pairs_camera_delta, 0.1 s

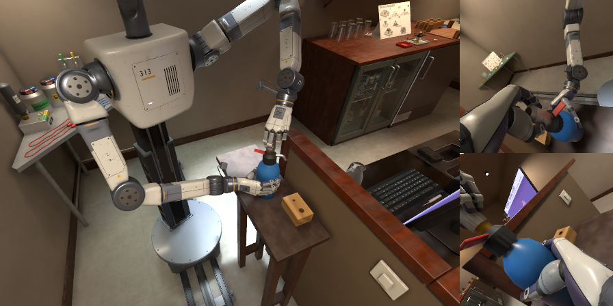R 155 86 967, 73 -40 55, 68 47 -56, 89, tips 15 -3 125, 21 104 124, 4 99 126, -12 101 123, -28 105 101. L 150 -38 850, 4 75 66, 45 -61 66, 25, tips 15 -26 124, 24 -66 125, 6 -66 125, -10 -40 60, -21 -39 55. Base. Camera 820, -3 -75 -66

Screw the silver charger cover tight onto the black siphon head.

R: position x=+0 y=+0 z=+1 rotation rx=+0.0 ry=-0.2 rz=+0.2 grip=-15 thumb thumb_x=+1 thumb_y=+35 thumb_z=+1 index index_x=-1 index_y=-21 index_z=+4 middle middle_x=+1 middle_y=-16 middle_z=-1 ring ring_x=+0 ring_y=-8 ring_z=+1 | L: position x=+0 y=+0 z=+1 rotation rx=+0.8 ry=+20.9 rz=+18.6 grip=-15 thumb thumb_x=+1 thumb_y=-19 thumb_z=-5 index index_x=-1 index_y=+8 index_z=-2 middle middle_x=-1 middle_y=+7 middle_z=-3 ring ring_x=+0 ring_y=+0 ring_z=-2 little little_x=+0 little_y=+0 little_z=-1 | base forward=+0 left=+0 turn_left=+0.0
